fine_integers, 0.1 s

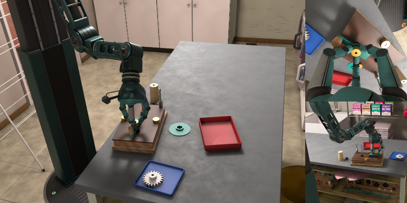R 520 -59 93, 0 0 -100, -62 79 0, 21, tips 0 -19 152, 17 10 152, -15 9 151. Base. Camera 1242 -671 747, -61 60 -52, 73 68 -7
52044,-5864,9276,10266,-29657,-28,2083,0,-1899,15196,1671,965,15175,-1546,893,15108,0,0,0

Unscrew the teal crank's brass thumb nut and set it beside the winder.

52005,-5941,9263,16715,-26543,-13,592,0,-913,14770,490,233,14555,-485,273,14591,-1,0,3
